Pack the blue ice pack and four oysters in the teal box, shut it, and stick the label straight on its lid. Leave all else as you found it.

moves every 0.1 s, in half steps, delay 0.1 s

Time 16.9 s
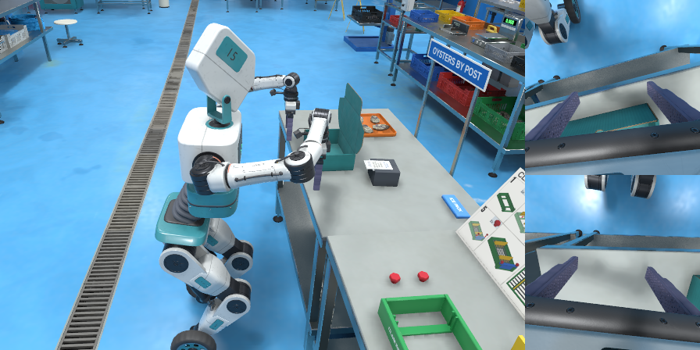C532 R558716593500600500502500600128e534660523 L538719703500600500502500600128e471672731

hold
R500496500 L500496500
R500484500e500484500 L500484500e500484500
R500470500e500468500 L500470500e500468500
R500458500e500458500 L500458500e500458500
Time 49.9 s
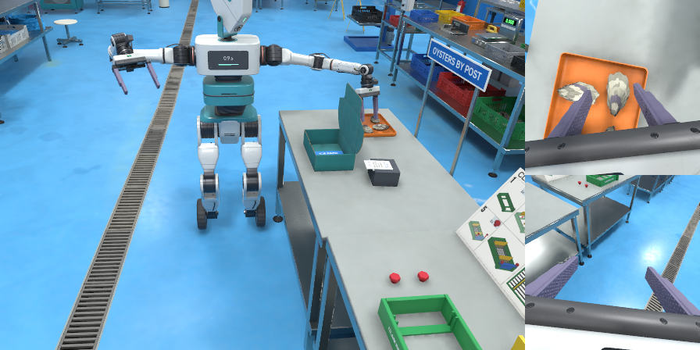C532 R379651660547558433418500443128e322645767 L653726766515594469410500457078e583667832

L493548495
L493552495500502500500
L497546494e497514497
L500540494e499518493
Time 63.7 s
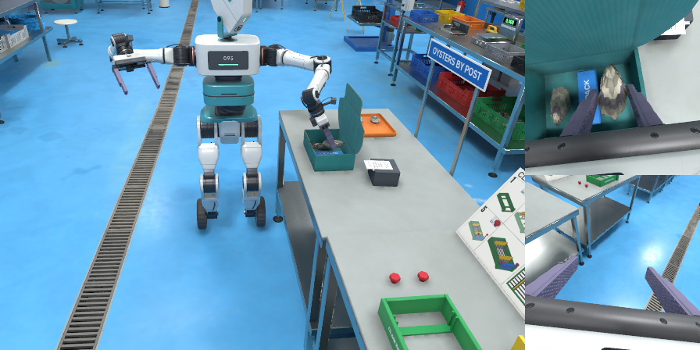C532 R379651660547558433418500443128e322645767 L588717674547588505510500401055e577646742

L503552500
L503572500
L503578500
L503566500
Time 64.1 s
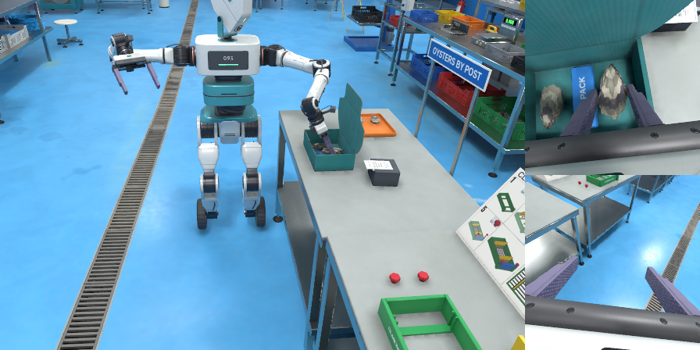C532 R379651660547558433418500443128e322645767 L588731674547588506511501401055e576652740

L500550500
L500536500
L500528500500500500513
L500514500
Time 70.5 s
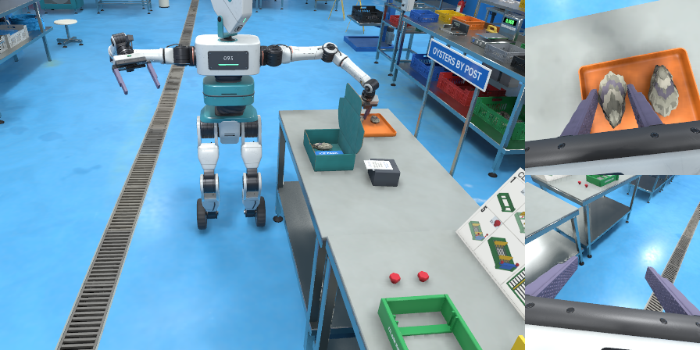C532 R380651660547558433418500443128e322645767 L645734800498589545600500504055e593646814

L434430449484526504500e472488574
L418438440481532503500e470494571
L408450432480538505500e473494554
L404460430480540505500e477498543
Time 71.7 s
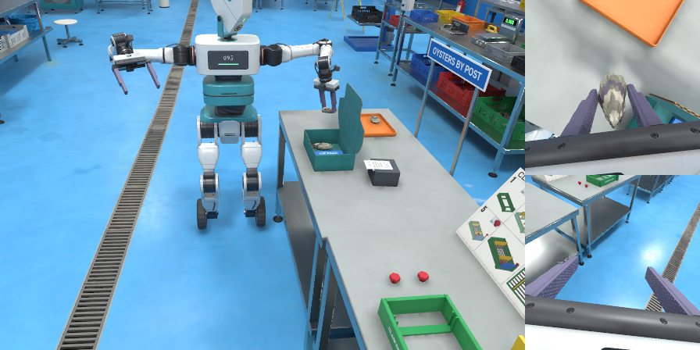C532 R379651660547557433418500443128e322645768 L592710751525597508563490423055e592645818

L482514379508546490500
L496520377510542488500
L506520379512540486500
L514520379511538485500
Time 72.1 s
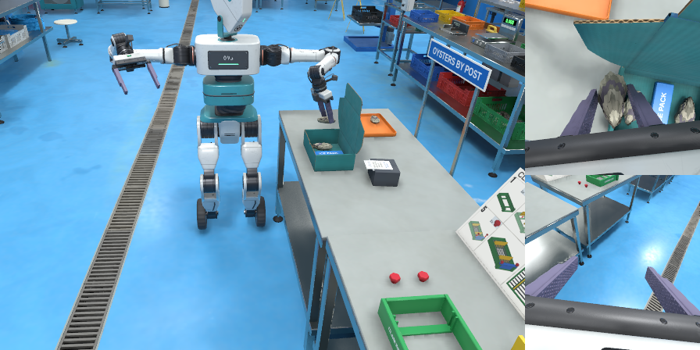C532 R379651660547558433418500443128e322645768 L590713724535593507534494406055e596649788

L518518383512536484500
L517514406511530485500
L514508433506522489500e486502446
L510502466502512493500
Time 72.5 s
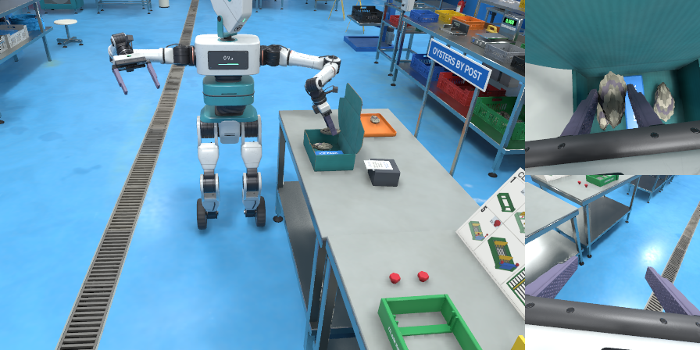C532 R379651660547558433418500443128e322645768 L593716705545589506514500401055e593653771

hold
hold
hold
hold
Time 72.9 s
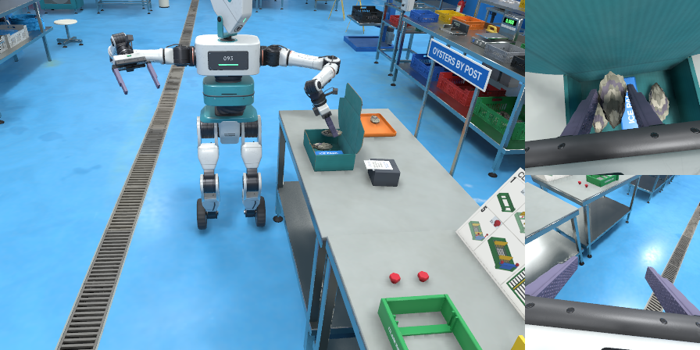C532 R379651660547558433418500443128e322646767 L594716702547588504510500401055e592652768

hold
hold
L501500501
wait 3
L500520500
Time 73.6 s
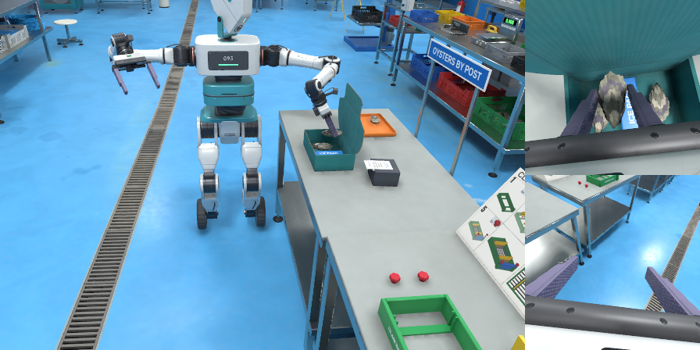C532 R379651660547558433418500443128e322646767 L594716702547588505510500401055e592652768

L499542499
L497556500
L497560500
L497550500
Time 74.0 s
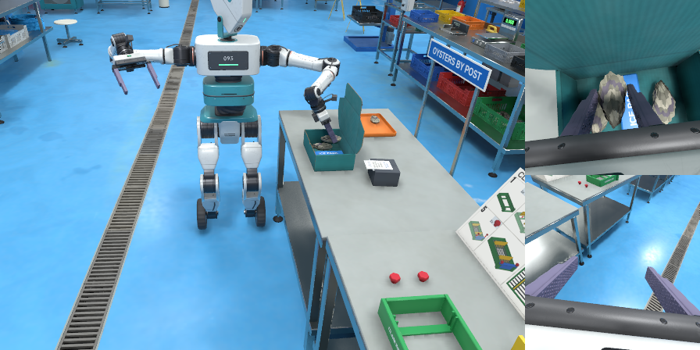C532 R379651660547558433418500443128e322646767 L594728702547588505510500401055e592656767

L499536501
L499526501
L500522500500500500524
hold
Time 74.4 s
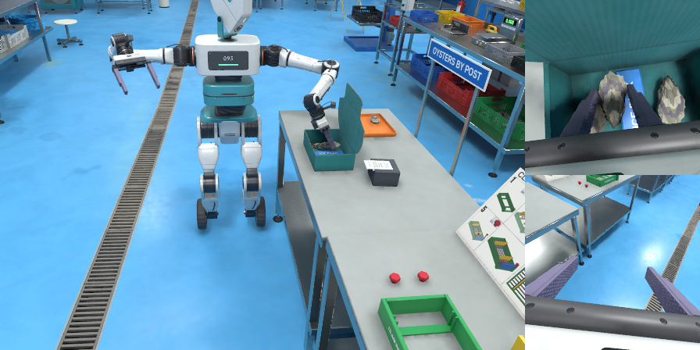C532 R379651660547558433418500443128e322646767 L593734702547588505510500401055e591657766

L500504500
hold
hold
hold
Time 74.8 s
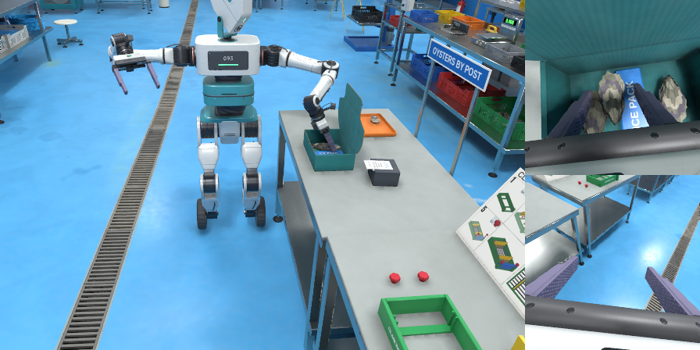C532 R379651660547558433418500443128e322646767 L593735702547588505511500401079e591658766

L500470500
L498438504500500500488
L498416521499500501500
L496410547500496503500
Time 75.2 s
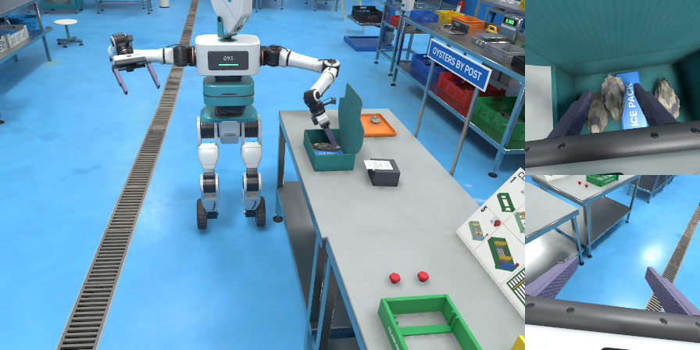C532 R379651660547558433418500443128e322646767 L593726703547588504510499401079e592656767

L495430578500494506500
L492458604500492506500
L493478620500488506500
L496490626498486507500
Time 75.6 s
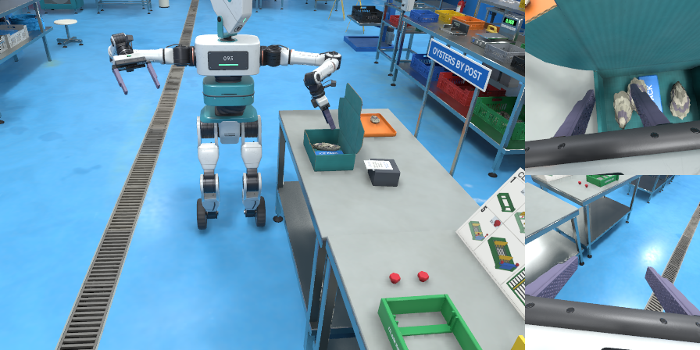C532 R379651660547557433418500443128e322646767 L592712725543590505516498401067e596650788

L500496627500486508500
L507498626500484508500e483482629
L521498624498480507500
L534500618498476507500
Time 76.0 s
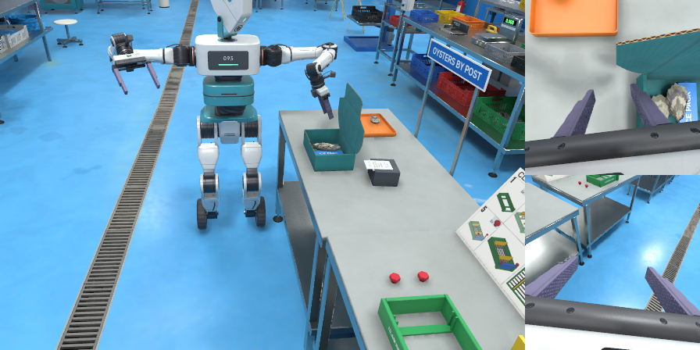C532 R379651660547557433418500443128e322645767 L594711752537592508528497404067e592645818

L556498609498472504500
L575498594500468503500e452494584
L593500578501466501500e468498548
L605502562503464500500e486500523
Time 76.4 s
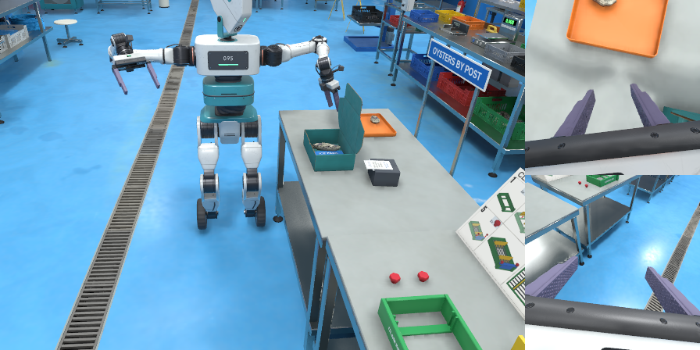C532 R379651660547557433418500443128e322646767 L606711771533594514547497412067e583643835

L612508552504466499500e503496494
L614514545506468497500e515502478
L614516539507468496500
L617516534507468496500
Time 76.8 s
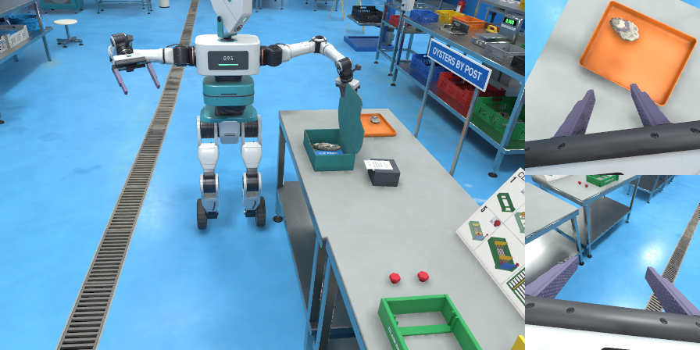C532 R379651660547557433418500443128e322646767 L631713782527593524568499426067e583643836

L617516534509468495500
L617514534509470495500
L612520534509472492500e533516424
L602530532509474492500e528520418
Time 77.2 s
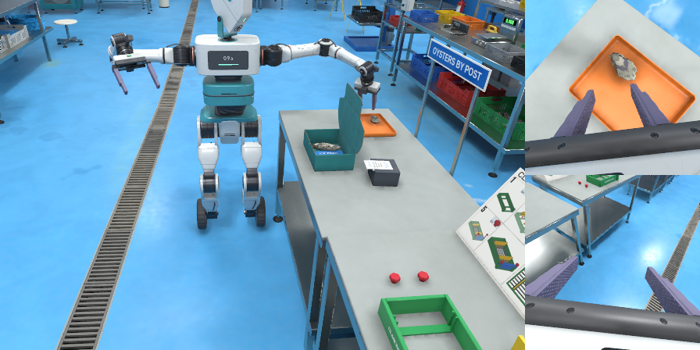C532 R379651660547557433418500443128e322645767 L656717791522591536583502445067e590644823

L574538525506482492500
L543542518503492494500
L519528509502498496500
L507510499
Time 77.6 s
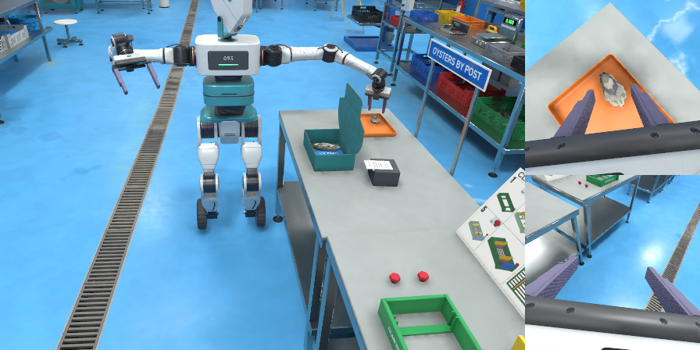C532 R379651660547558433418500443128e322646767 L670725797520589542589501455067e595647809

hold
L500500497
hold
hold
hold
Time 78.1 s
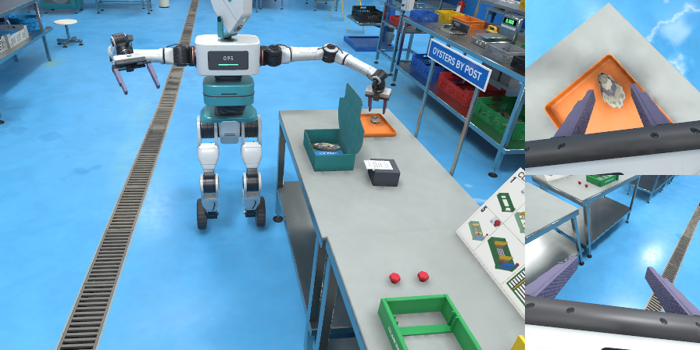C532 R379651660547558433418500443128e322646767 L670725796521588542589500455067e595647808

L499502499
hold
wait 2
L498524504500492500504
L497546511500484500500
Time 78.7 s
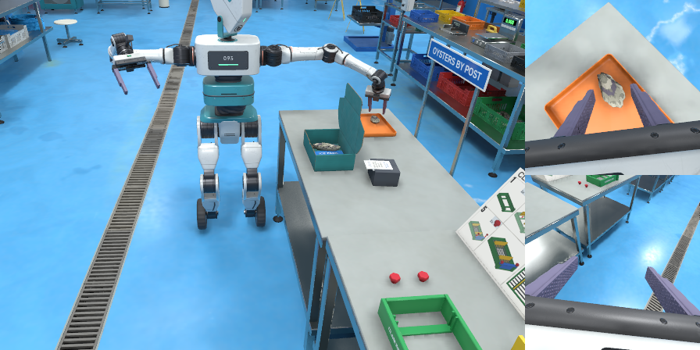C532 R379651660547558433418500443128e322646767 L670725796521588542589500455067e595647808

L498552513500484500500
L501544510500490500500
L502538509
L502534509
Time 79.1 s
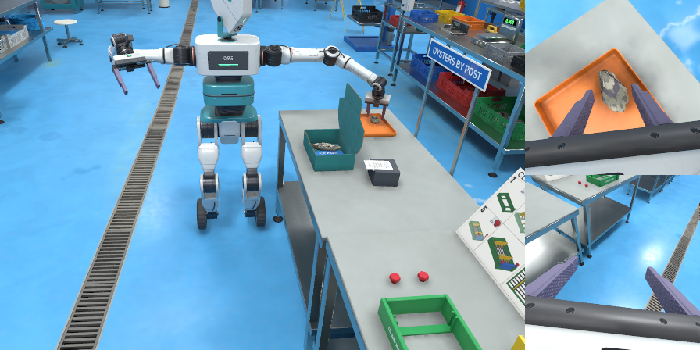C532 R379651660547558433418500443128e322646767 L670737799516588544594500465071e596650800

L503520506
hold
hold
L500500500500500500471
hold
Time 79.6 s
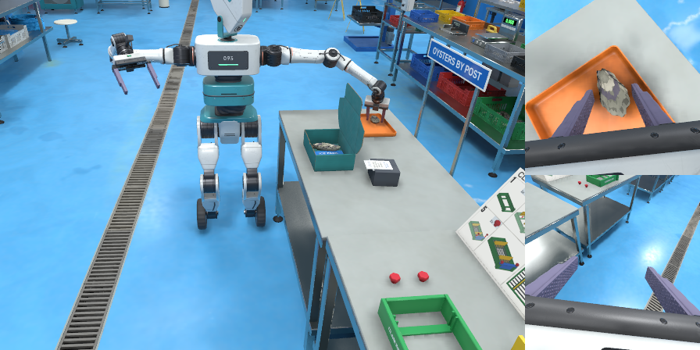C532 R379651660547558433418500443128e322646767 L670740800516588544594500465071e596651799

hold
hold
hold
hold
hold
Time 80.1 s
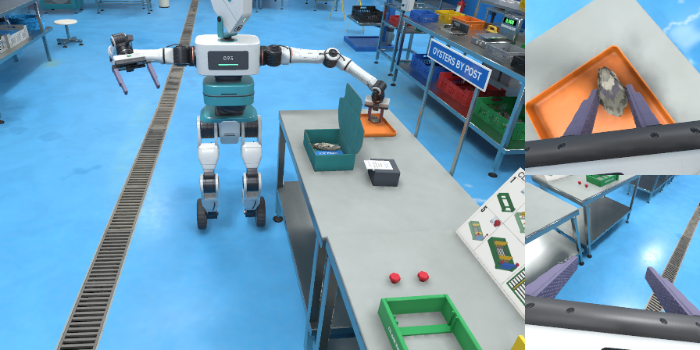C532 R379651660547558433418500443128e322646767 L670740800516588544593500465050e596651799

hold
L490476495499502501490
L478450490496504501500
L451436479494506503500
L428436468491512505500e479480590
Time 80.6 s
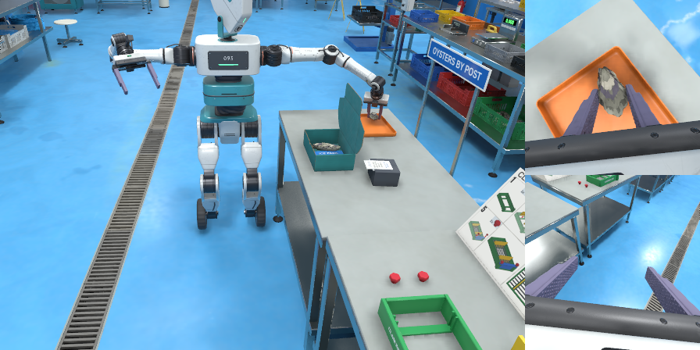C532 R379651660547558433418500443128e322646767 L666733798517589542593500462050e595648805

L413442458488516505500e473484587
L402454454487516506500e471488575
L393462451485516508500e475492558
L392468450487518509500e475496550
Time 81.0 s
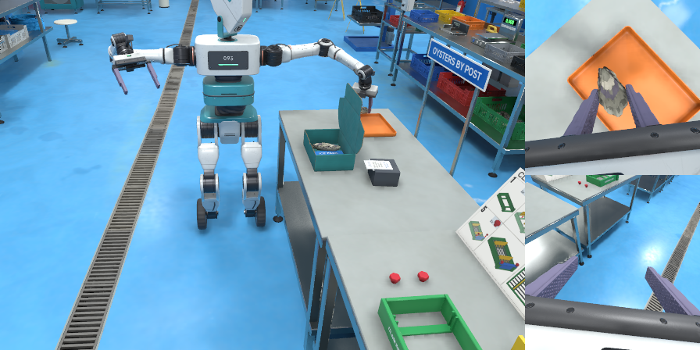C532 R379651660547558433418500443128e322646767 L644720787519594530587498450050e588644827

L391472448488520508500e478496539
L391474448490520507500e483500529
L391476448490520507500e488502519
L391476445491520505500e495504507
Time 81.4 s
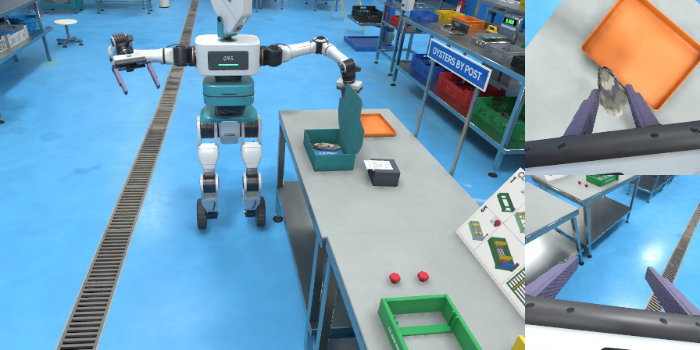C532 R379651660547558433418500443128e322646767 L624715778520596520579496439050e585643834

L395478438493520504500e506506492
L398482433493522504500e515506472
L403486423496526504500e528508453
L413490414497528500500
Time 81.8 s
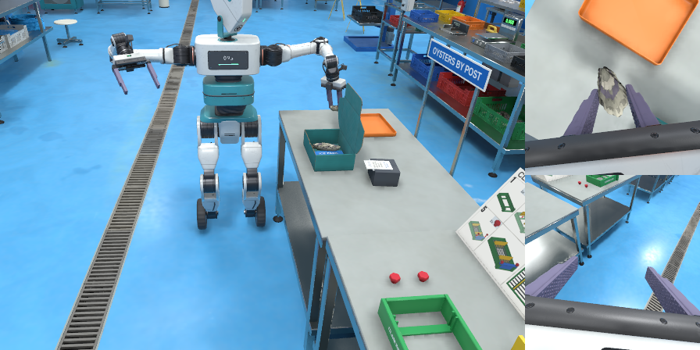C532 R379651660547557433418500443128e322645767 L602710764522597511568493427050e585644833

L430496402500528497500
L447502394503528497500
L467508387504528496500
L484514382505528493500
